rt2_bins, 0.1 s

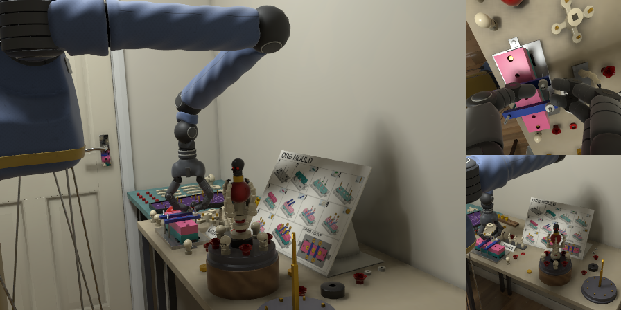R 512 100 81, 0 2 -100, 94 -33 -1, 24, tips 0 -24 159, 15 22 160, -15 22 160. Base. Camera 53 -1442 505, 37 92 -15, 92 -38 -5

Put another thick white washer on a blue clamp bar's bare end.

0 128 128 133 128 128 128 214 128 128 128 128 128 128 128 128 128 128 128 128
